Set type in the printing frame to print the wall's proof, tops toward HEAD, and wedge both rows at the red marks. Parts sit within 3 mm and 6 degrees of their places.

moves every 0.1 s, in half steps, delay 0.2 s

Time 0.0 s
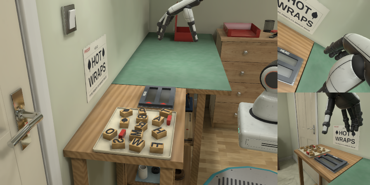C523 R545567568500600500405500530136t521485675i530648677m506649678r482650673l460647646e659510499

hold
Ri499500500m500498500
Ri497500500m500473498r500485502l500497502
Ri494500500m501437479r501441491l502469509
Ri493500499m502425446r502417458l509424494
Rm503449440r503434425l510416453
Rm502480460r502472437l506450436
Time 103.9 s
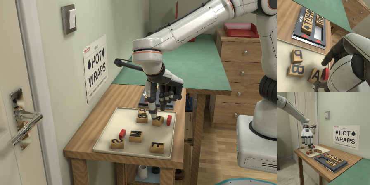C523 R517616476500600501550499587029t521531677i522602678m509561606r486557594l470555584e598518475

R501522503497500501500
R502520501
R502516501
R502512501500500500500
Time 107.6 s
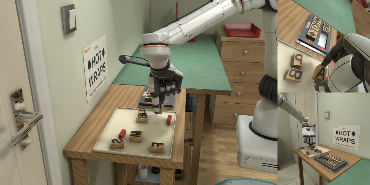C523 R519613486501600500522499597022t522536676i522595678m509563589r485560580l469559572e609513480

R520498587506420502500
R521498585505422504500
R522498581505426504500
R522498577505428504500
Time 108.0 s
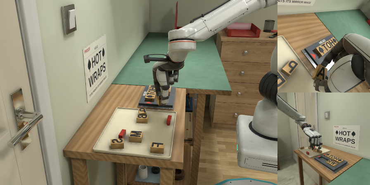C523 R522613502500600503471497596022t522536676i522595678m509563589r485560580l469559572e627510486

R516498564502442505500
R512498546502460505500
R509498533502470505500
R509498531503472503500
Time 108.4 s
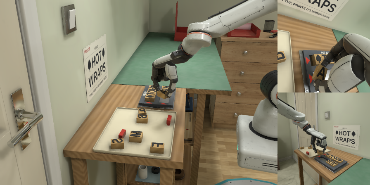C523 R525613518497600503428495569022t522536676i522595678m509563589r485560580l469559572e650512484

R509498533501472503500
R507500531500474504500
R506500530500478504500
R505500526501480503500
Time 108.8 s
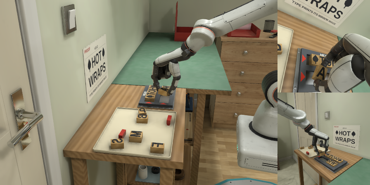C523 R527613524494600503415493552022t522536676i522595678m509563589r485560580l469559572e653513480

R506502524499480502500
R506502524499480502500
R506500524501480503500
R506500524501480503500
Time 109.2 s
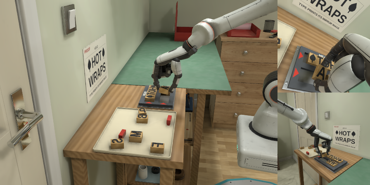C523 R528614529493600502409492540022t522536676i522595678m509563589r485560580l469559572e651513478

R506504524499478502500
R505508526500478500500
R504508519500484500500
hold
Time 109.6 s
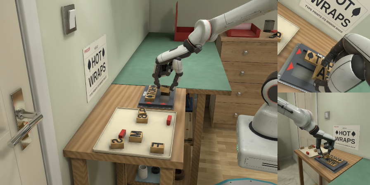C523 R529614535491600501403491523022t522536676i522595678m509563589r485560580l469559572e645512477

hold
hold
hold
hold
R500500500
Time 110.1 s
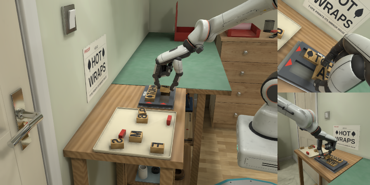C523 R529615536491600501402491520022t522536676i522595678m509563589r485560580l469559572e644511478

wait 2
R500500500502500501500
R500506500504500501500
R502514501506500500500
R502520501
R500520500
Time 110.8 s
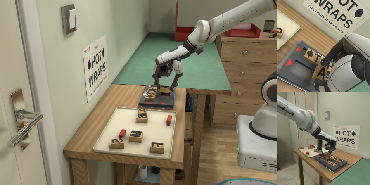C523 R529616536491600503403490520022t522536676i522595678m509563589r485560580l469559572e644511478

R500514500
R502508501
R507504498
R511500498501500498500
